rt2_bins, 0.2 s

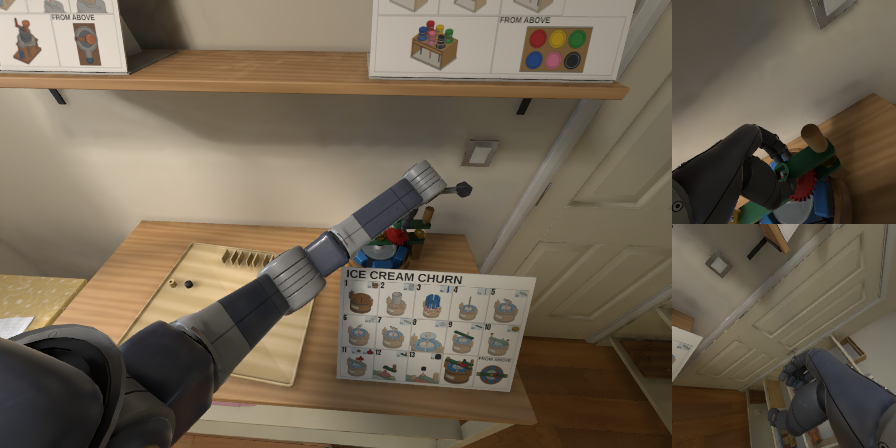R 353 -400 1278, 26 -33 -91, 89 -29 36, 41, tips 15 19 125, 21 75 126, 4 74 125, -12 74 122, -27 77 110. L 678 -9 1090, 0 -2 -100, -96 -29 0, 24, tips 15 -27 124, 23 -66 126, 5 -66 125, -10 -43 56, -22 -41 51. Base. Camera 114 20 1597, 69 20 -69, 28 -96 0

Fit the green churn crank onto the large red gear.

0 128 128 128 128 128 128 146 128 128 128 128 128 128 128 128 128 128 128 128 128 128 128 130 126 127 132 134 129 231 128 128 128 128 128 128 128 128 128 128 128 128 128 128 128 128 128 128
